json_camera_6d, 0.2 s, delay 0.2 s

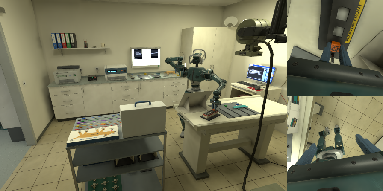R 540 -347 2273, 1 94 34, -77 -20 60, 110. L 867 166 1847, 1 94 34, -56 -28 78, 23. Base. Camera 876, -1 -94 -34
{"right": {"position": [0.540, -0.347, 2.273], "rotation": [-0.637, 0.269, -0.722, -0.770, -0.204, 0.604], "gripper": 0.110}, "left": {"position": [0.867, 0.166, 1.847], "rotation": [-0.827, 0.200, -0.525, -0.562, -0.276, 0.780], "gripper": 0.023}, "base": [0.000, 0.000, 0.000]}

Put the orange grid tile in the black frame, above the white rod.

{"right": {"position": [0.540, -0.347, 2.273], "rotation": [-0.637, 0.269, -0.722, -0.771, -0.204, 0.604], "gripper": 0.110}, "left": {"position": [0.867, 0.171, 1.849], "rotation": [-0.827, 0.194, -0.528, -0.562, -0.273, 0.781], "gripper": 0.015}, "base": [0.000, 0.000, 0.000]}
